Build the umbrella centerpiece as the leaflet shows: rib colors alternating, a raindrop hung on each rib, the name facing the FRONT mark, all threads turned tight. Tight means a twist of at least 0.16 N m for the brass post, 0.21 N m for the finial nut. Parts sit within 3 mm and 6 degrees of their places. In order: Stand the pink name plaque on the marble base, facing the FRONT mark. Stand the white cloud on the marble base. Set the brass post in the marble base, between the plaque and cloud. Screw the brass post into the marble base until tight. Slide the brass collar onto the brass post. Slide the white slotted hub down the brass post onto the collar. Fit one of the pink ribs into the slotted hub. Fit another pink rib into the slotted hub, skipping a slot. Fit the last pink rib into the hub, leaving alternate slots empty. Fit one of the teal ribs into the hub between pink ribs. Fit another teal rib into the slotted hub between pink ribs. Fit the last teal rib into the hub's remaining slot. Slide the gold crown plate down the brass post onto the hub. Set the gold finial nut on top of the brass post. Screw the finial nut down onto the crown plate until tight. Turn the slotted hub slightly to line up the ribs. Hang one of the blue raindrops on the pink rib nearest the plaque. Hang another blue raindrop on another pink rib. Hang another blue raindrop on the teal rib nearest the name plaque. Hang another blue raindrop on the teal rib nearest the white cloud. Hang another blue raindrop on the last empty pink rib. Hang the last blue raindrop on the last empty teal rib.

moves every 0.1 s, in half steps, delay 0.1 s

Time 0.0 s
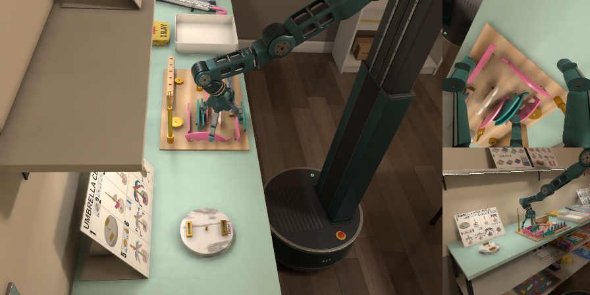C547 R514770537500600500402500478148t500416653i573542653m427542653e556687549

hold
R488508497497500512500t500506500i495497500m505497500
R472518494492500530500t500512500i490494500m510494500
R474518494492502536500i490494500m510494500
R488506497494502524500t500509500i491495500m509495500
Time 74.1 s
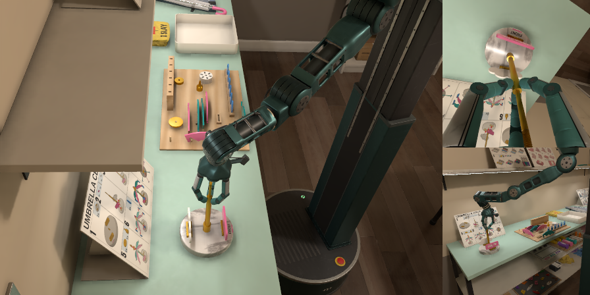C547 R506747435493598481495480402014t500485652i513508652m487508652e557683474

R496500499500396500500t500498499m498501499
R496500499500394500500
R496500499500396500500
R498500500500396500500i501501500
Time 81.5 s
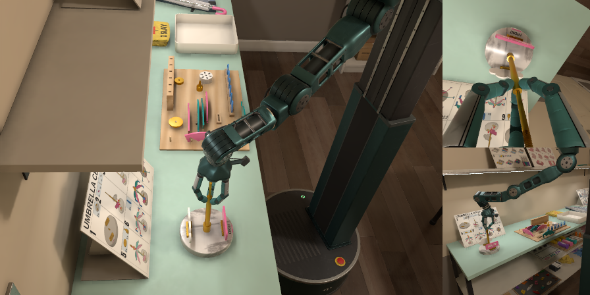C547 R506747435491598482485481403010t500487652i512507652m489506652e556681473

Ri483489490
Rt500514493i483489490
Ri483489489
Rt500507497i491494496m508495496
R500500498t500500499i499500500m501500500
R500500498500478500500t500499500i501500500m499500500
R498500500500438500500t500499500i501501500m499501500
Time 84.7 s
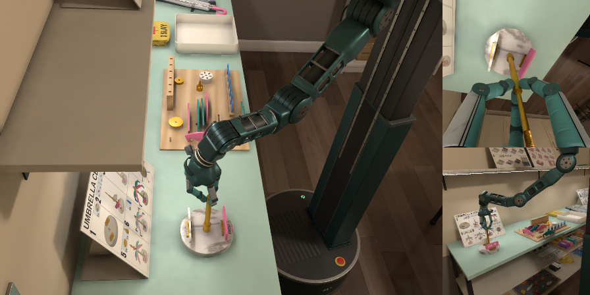C547 R505748435519598492597480486010t500487652i512507652m488507652e561695481

R506500503502604500500t500519489i478487485m523487484
R506498501502604500500
R506498501500604498500
R506498499500604498500
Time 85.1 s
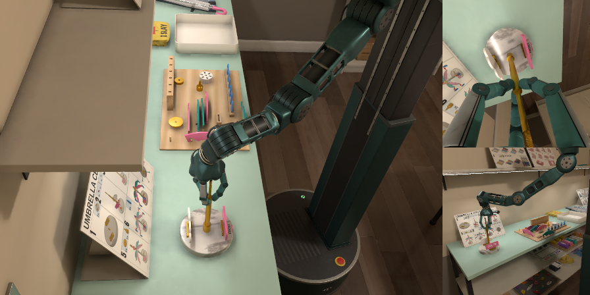C547 R506748435508598481562480424010t500487652i512507652m488507652e560691477

R506498499500606500500
R504498499500598500500
R504498499500562500500
R502498498500524498500
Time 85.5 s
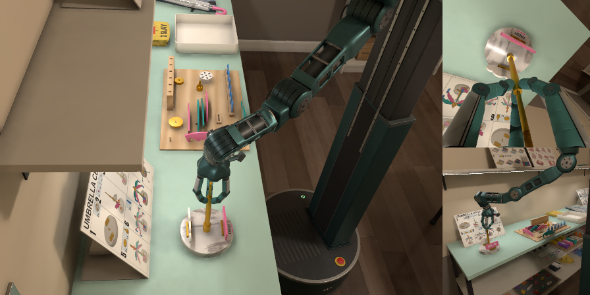C547 R506748435493598480496480402010t500487652i512507652m488507652e557684474

hold
R502498500500500500500
hold
hold
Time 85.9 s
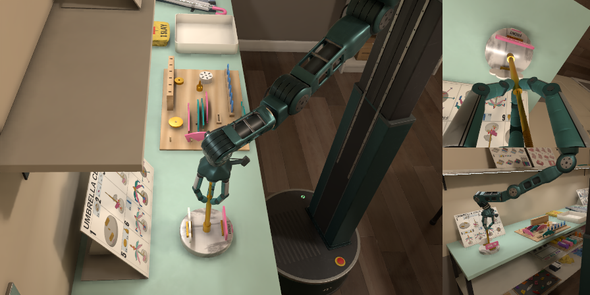C547 R506748435492598482485481403010t500488652i512507652m488507652e556681473

Rt500514492i483490489m518490488
R500498498498492500500t500505498i494496497m506496497
R500498498498458500500t500499500i501500500m499500500
R498500500498420500500t500499500i501501500
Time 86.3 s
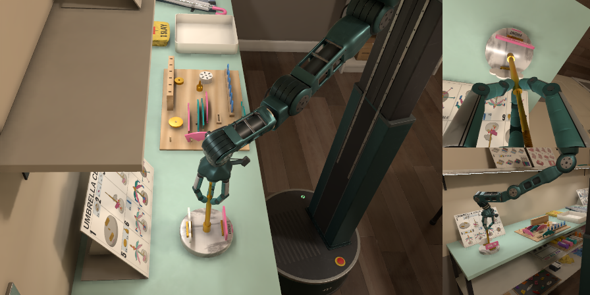C547 R506748435492598482486481403010t500487652i512507652m488507652e556681473

R498500500500398500500t500499500i502501500m499501500
R496500499500394500500t500498499m499501499
R496500497500392500500t500497499i503502500m498501499
R494500499500394502500i501501500m498501499
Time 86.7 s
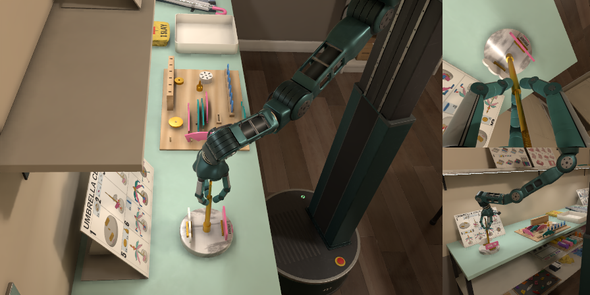C547 R506747435505598480545480413016t500484653i514508652m486508653e559689476

R496500499500394502500
R496500499500396502500
R498500500498396500500t500499500i501500500
R496500499498396500500
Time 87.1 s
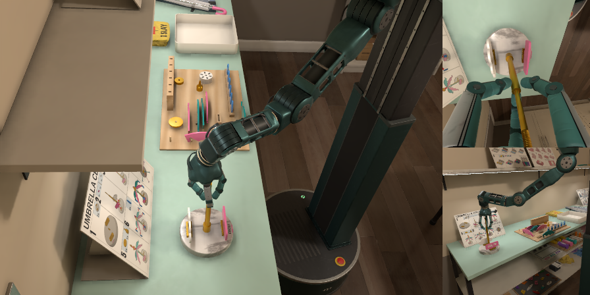C547 R506748434517598489592480467020t500482652i515509652m484509652e561694479

R498500500500396500500
R498500498500404500500t500500501
R500500498498436502500
R500500500498474502500
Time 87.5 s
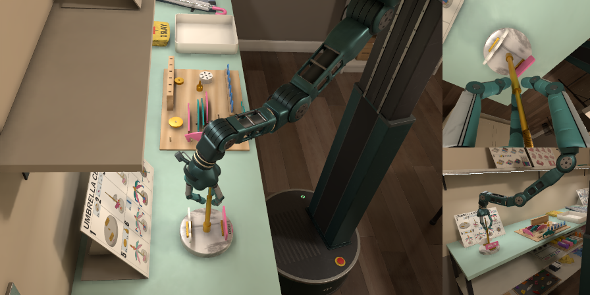C547 R506748434521598503591479536021t500481652i516509652m484509652e560695481

hold
hold
Rt500503500i498499501m501499501
Rt500506500i496498501m503498501
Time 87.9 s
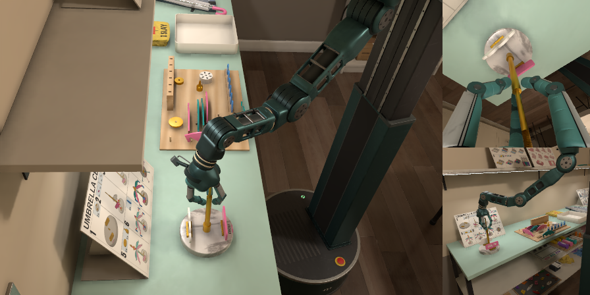C547 R506748434520598505587480546021t500481653i516509652m484509652e560695482

Ri496498500
R500500500500508500500t500506500i495497500m505497500
R502500500500542498500t500500499i495497499m505497499
R502500502500578498500t500503499i498499499m503499499
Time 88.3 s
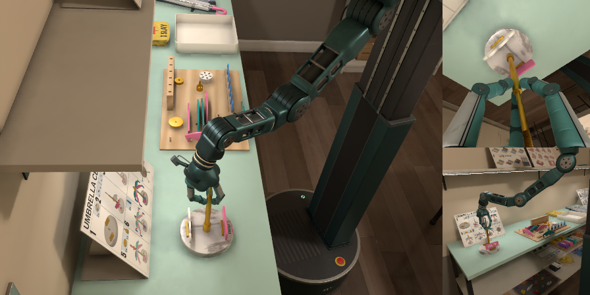C547 R505748434520598504589480542013t500486654i513508653m486508653e560695482

R502500502502598500500t500510495i489494493m511494494
R502500502502604502500t500518491i481489487m518489488
R502500502502604500500t500522488i476486483m524486483
R502498500500604500500
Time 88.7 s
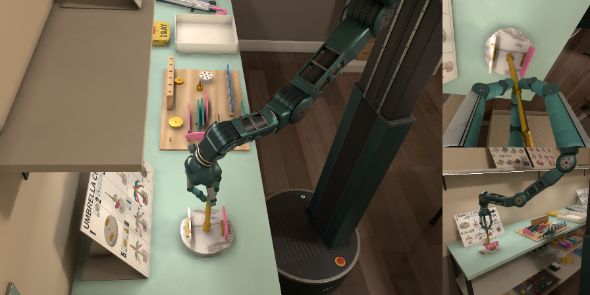C547 R506748435518598490595480476010t500486653i512507652m488507652e561695480

R504498501500604500500m523487484
R504498501500604500500
R504498499500604500500
R502496498500604500500
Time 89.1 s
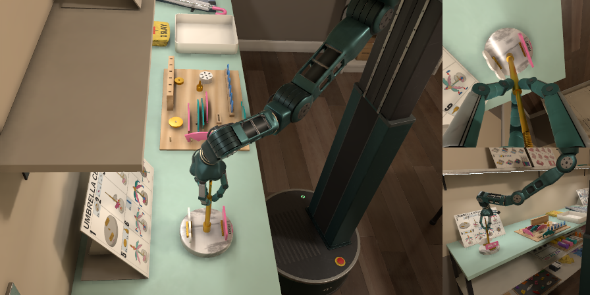C547 R506748435507598480555480419010t500487653i511507652m488507652e560691477

R502496498500604500500
R502496498500598500500
R502496498500564500500
hold
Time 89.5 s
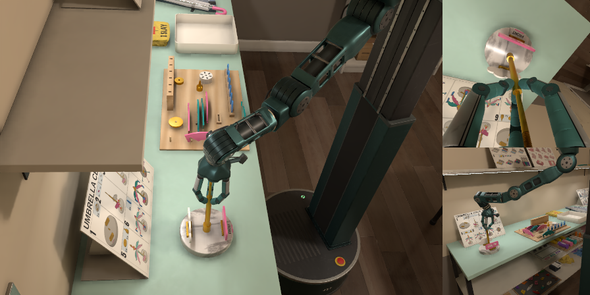C547 R506748435492598481490481402010t500487653i511507652m488507652e557683474

hold
hold
Rt500510495i488492493m512493493
R498496498500492500500t500499500i499500500m501500500
R498498500500460500500i501500500m499500500
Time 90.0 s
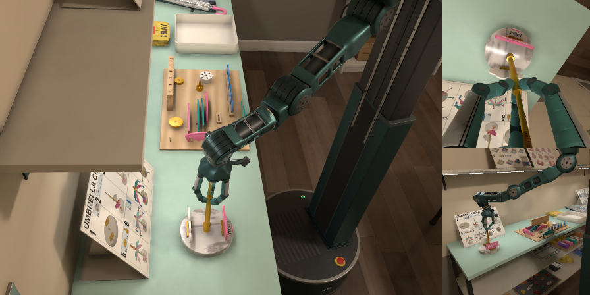C547 R506748435491598482485481403010t500487653i512507652m488507652e556681473

R498498500498422500500t500499500i501501500m499501500
R498500500500400500500t500499499i501501499m498501499
R496500499500396500500t500499499i502501499m498501499
R496502499500396500500t500497499i504502500m496502500
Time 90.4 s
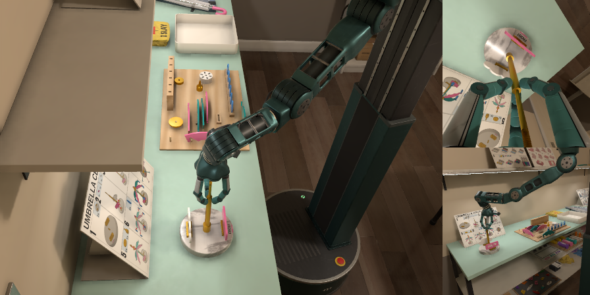C547 R506747434501598479529480407015t500483653i513508653m487508653e558687475

R498502500500396500500t500497499i503502500
R498502500500396500500t500498500
R498500500500396500500
R498500500500396500500
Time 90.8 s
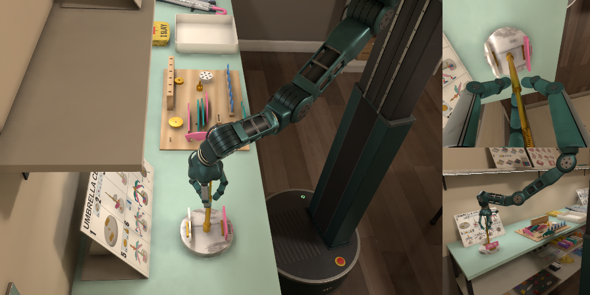C547 R506747434515598486585480450022t500480652i517510652m483510653e560693478

R500500500500396500500
R500500498500396500500
R498500498498402500500
R498500500498436500500
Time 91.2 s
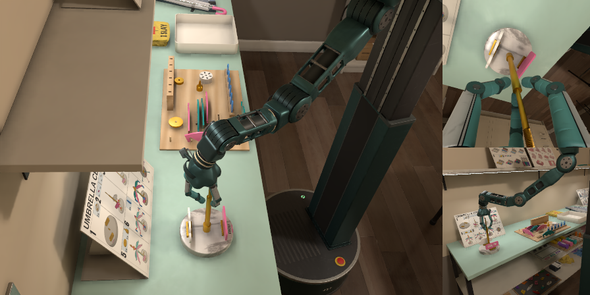C547 R506747434521598500596480520023t500480653i517510652m483510653e560695481

hold
hold
hold
Rt500505500i496498500m505497500
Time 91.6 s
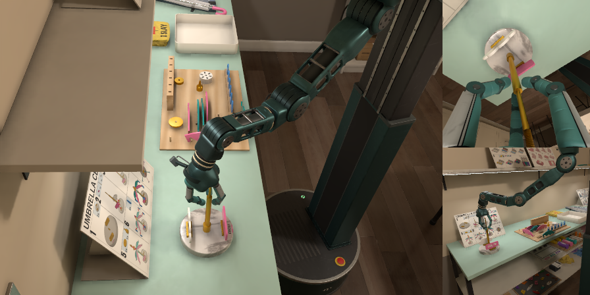C547 R505747434520598505586480546023t500480653i517510652m483510653e559694482

hold
Rt500505500i496498500
R500500500500508500500t500505500i496498500m505497500
R502500502500542500500t500505500i499500500m501500500
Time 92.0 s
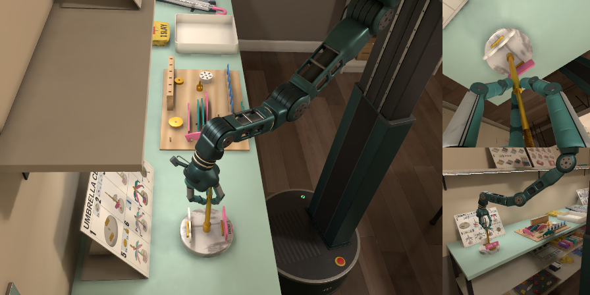C547 R505747434520598505587480545014t500485653i514508653m487508653e559694482

R501502504500578500500t500504498i495497497m506497497
R503502505502598500500t500510494i486492491m515491490
R503502505502604500500t500517489i478487485m523487484
R504500503502604500500t500519489i477487484m524486483
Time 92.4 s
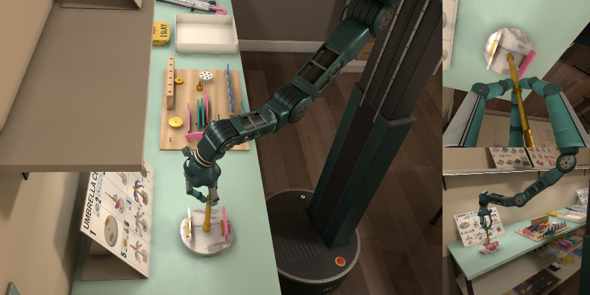C547 R506748434520598494598480494011t500487652i513507652m488507652e560695481

R504498503500604500500
R506498503500604500500
R506498501502604500500m523487484
R506498501502604500500
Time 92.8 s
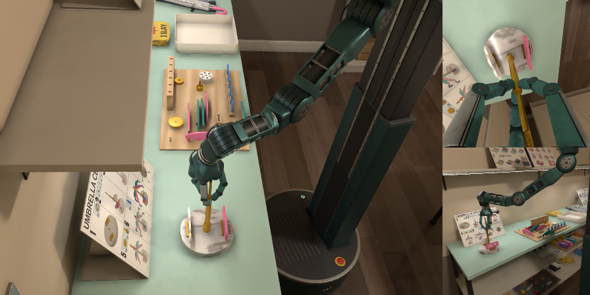C547 R506748435510598482569480430010t500487652i512507651m489506652e561693478

R506498499500604500500
R506498499500604500500
R504498499500598498500
R504498499500564498500
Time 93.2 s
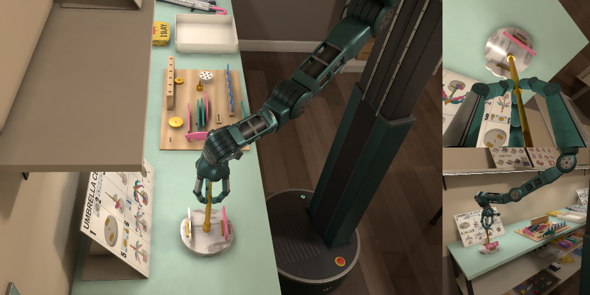C547 R506748435495598480504481402010t500487652i512507651m489507652e558686475

hold
hold
hold
Rt500509495i488493493m512493493
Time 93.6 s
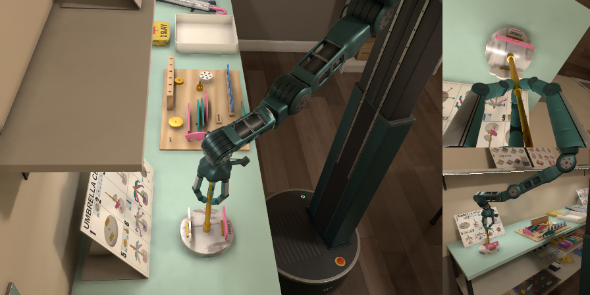C547 R506748435492598482485481403010t500487652i512507651m489507652e556681473

R502498498500492500500t500499500i499500500m501500500
R500498498498458500500i501500500m499500500
R498500498498420500500t500499500i501501500m499501500
R498500500498398500500t500499499i502501499m499501499
R496500499500394502500t500498499i503502500m499501499
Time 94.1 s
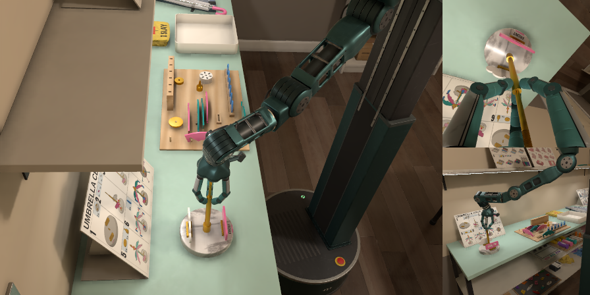C547 R506748435497598480511480403014t500485652i513508652m486508653e557684474

R494500499500394502500i502501500m499501499
R496500499500394502500
R496500499500396500500i499500500
R496502501500396500500
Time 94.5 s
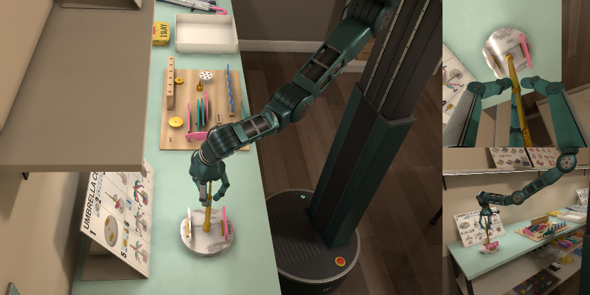C547 R506748434512598483574480436018t500482652i515509651m485509652e560692478

R496500499498396500500
R498500500498396500500t500499500i500500501m499501500
R498500498500396502500t500499501i501501501
R498500498500402502500m499501501
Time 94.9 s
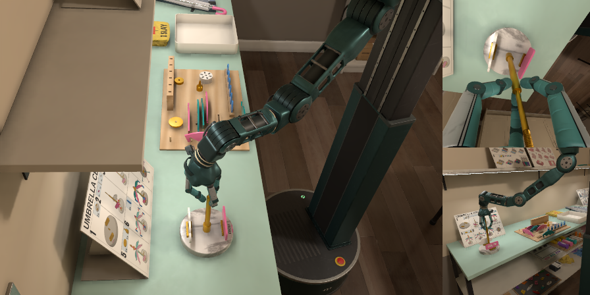C547 R506748434521598495598479502018t500482651i515509652m485509652e560695481

R500500498500438500500t500499501i501501500
R500500500498476500500
hold
hold
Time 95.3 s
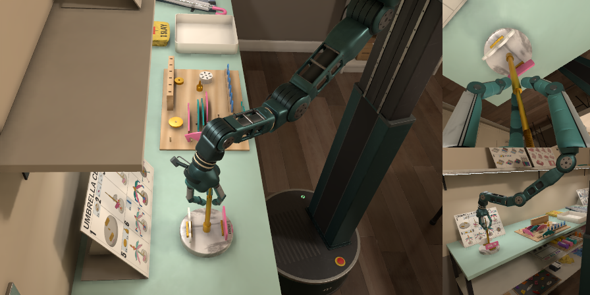C547 R506748434520598505587480546021t500481652i516509652m483510653e559695482

Rt500503500i498499500m503498500
Rt500505500i496498500m505497500
Rt500505500
R502500500500508500500t500505500i496498500m505497500
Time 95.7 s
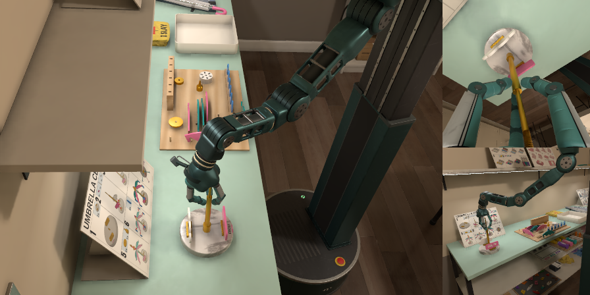C547 R506748434520598505587480546017t500484653i515509652m485508653e559695482

R502500502500540500500t500500499i498499500m501499499
R502500502502576500500t500507496i491495495m510494494
R501500504502598500500t500515492i483490489m518489488
R502498502500604500500t500521489i477487484m524486483
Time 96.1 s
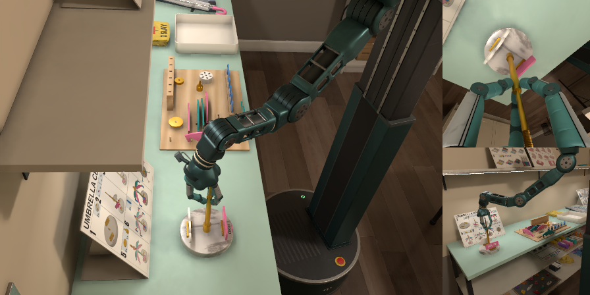C547 R506748434521598499596480521013t500485653i513507653m488507653e560696481

R502498502500606500500
R502498502500606500500
R504496503502604500500m522487484
R504496503502604500500
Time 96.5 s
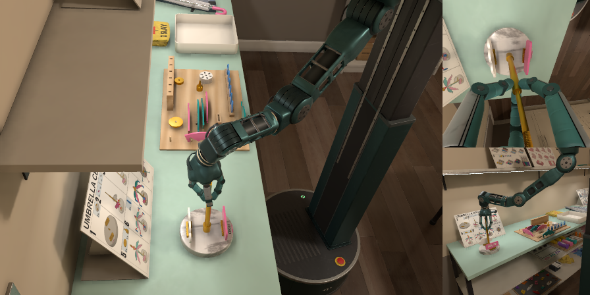C547 R506748435515598485585480451010t500486652i512507652m489506652e561694479

R504498501500604500500
R504496501500604500500
R504496501500604500500
R504496501500598500500
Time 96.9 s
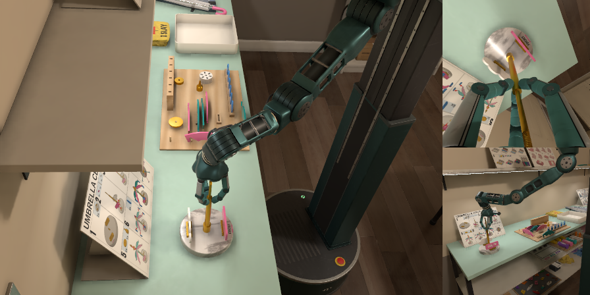C547 R506748435501598479530480407010t500486652i512507652m489506652e559688476

R504496501500564500500
hold
hold
hold
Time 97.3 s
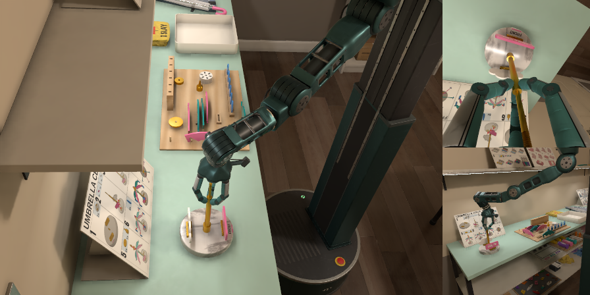C547 R506748435491598482485481403010t500486652i512507652m489506652e557682473

Rt500510495i489493493m512493493
R502496500500492500500t500499500i499500500m501500500
R500496500500458500500i501500500m499500500
R498498500498422500500t500499500i501501500m499501500
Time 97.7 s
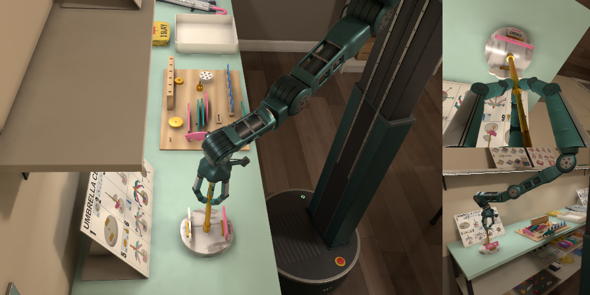C547 R506748435492598482487481403011t500485652i512507652m488507652e556681473

R498498502498400500500t500499499i502501499m499501499
R498500502500396500500t500498499m498501499
R496502499500396500500t500498499i502501500m498501499
R496502499500396500500
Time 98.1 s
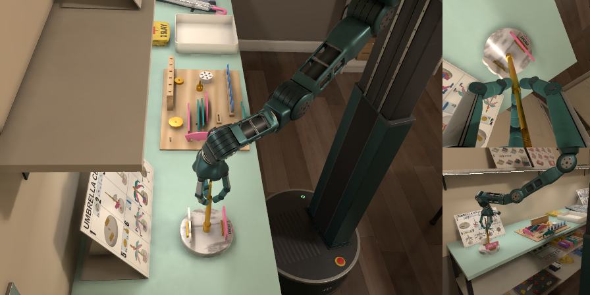C547 R506747435505598480546480413016t500483652i514508651m486508652e559689476

R496500499500396500500t500499500m498501500
R498500500500394500500i501501501
R500500498500396500500i502501501
R500500498498396502500
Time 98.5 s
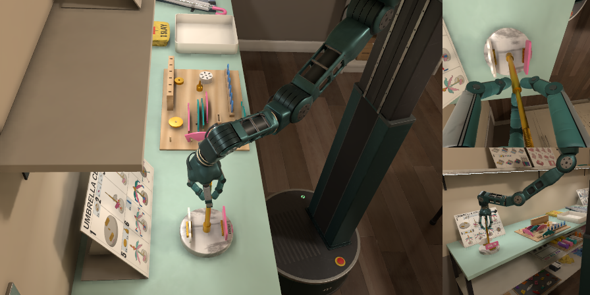C547 R506748434518598489592479467019t500481652i515509652m484509652e560693479

R498500498498396500500
R498500498500402500500t500499501
R498500500500438500500
R500500500498474502500
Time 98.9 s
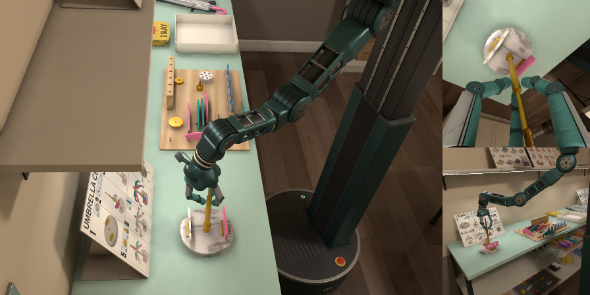C547 R506748434521598503591479536021t500481652i516509653m484509652e560695481

hold
R502500500500500500500
R500500502
hold
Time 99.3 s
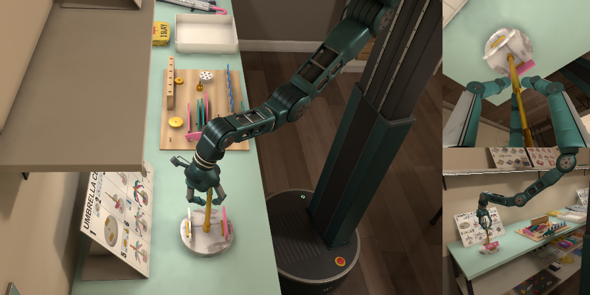C547 R506748434520598505586480546022t500480653i516510653m484509652e560695482

Rt500503500i497499500m501499501
Rt500506500i496497500m503498501
R502500500500502500500m504498500
Rt500506500i495497500m505497500
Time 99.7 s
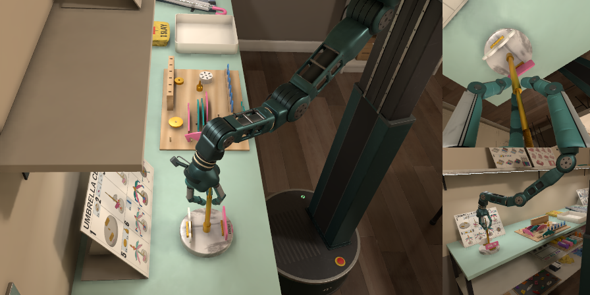C547 R505748434520598505586480546018t500483653i515509653m484509653e559695482

R502500500500508500500t500501500i498499500m505497500
R500500500500540500500t500504498i495497498m504498498
R502502502500576500500t500512494i486492492m513492492
R502502502500598500500t500519490i478487485m521488485
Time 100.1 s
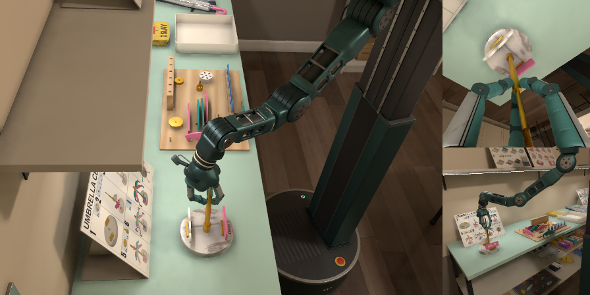C547 R506747434521598503591480536013t500485653i513508653m487507654e560695482

R502500502500604500500t500520488i476486482m523487483
R502500502500606500500
R502498502502604500500t500519489i477486483m522487484
R504498501502604500500
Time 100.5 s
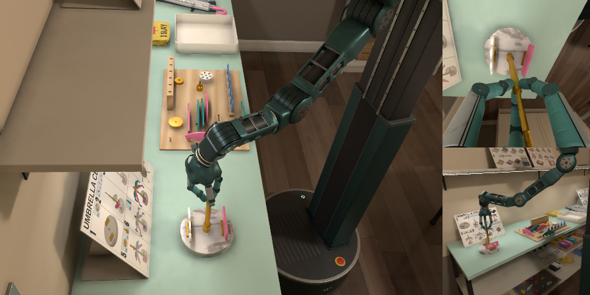C547 R506748435517598488593480468010t500487652i512507652m489507652e561695480

R504498501502604500500
R504498501500606500500
R502498498500604500500
R502498498500604500500
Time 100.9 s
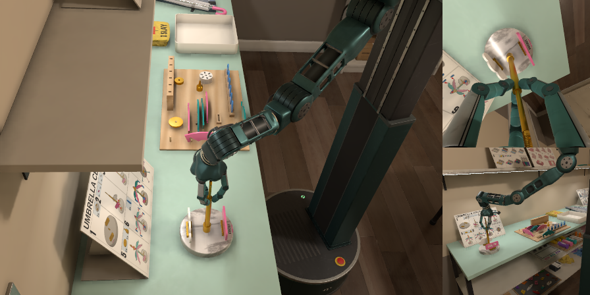C547 R506748435504598480547480414010t500487652i512507652m489507652e560690476

R502498498500598500500
R502498498500564500500
hold
R500498500
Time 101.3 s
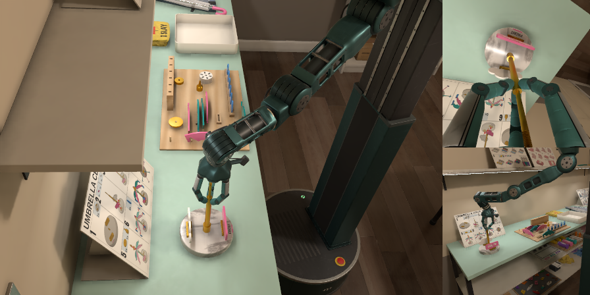C547 R506748435491598482487481403010t500487652i512507652m489507652e556681473

hold
hold
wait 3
R498496498
hold
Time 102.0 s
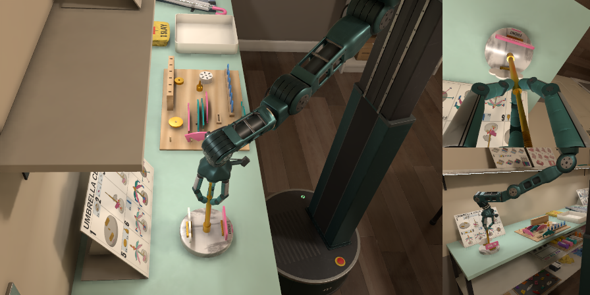C547 R506748435492598482486481403010t500487652i512507652m489507652e556681473

hold
hold
Rt500510495i488492493m512493493
R498496498500494500500t500501500i499500500m501500500
R498496500498460500500t500499500i501500500m499500500
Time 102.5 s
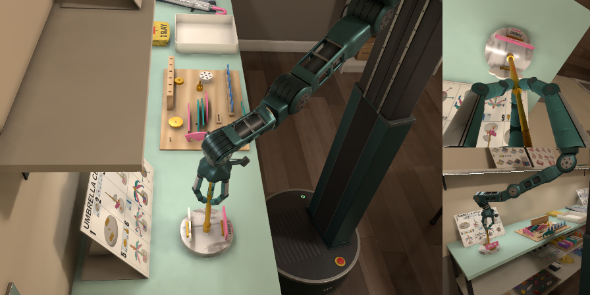C547 R506748435492598482486481403010t500486652i512507652m488507652e556680473

R496498499498422500500t500499500i501501500m499501500
R496500501500400500500t500499499i501501499m498501499
R496502499500394500500t500499499i502501499m498501499
R496502499500394500500t500498499i502501499m497502500
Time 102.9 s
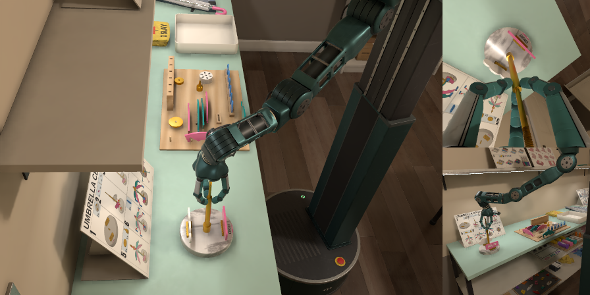C547 R505747434503598480538480410015t500483653i514508653m487508652e558686475

R496502499500394500500t500498499
R498500500500396500500t500499500
R498500500500396500500
R498500500500394500500
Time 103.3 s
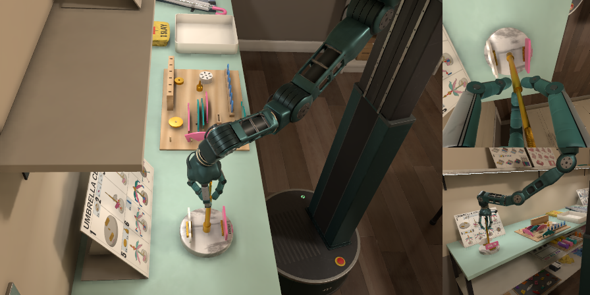C547 R505748434517598487589480459020t500482652i516509652m484509652e560692478

R498502498498394500500
R500500498498394500500
R500500498498402502500t500499500
R498500500500436502500m499501500
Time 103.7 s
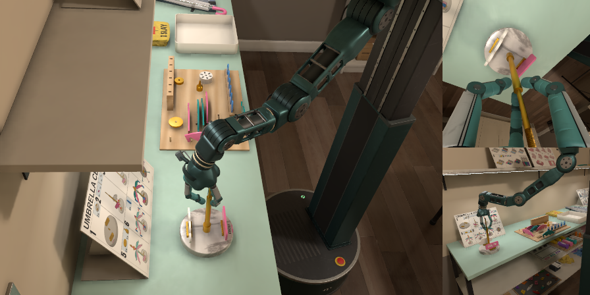C547 R505748434521598502593479531020t500482652i516509652m484509652e559694481

hold
R500498500
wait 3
R502500502
R502502502
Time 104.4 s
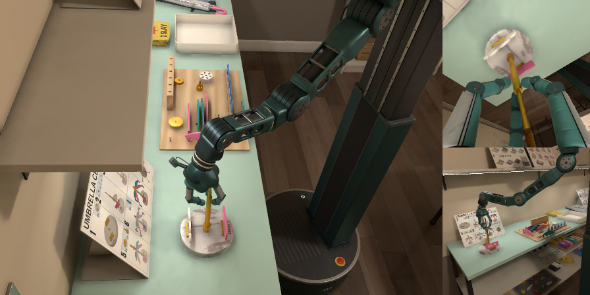C547 R505748434520598506585480548021t500481652i516509652m483510652e559694481

hold
hold
hold
Rt500504500i497498500m504498500
hold
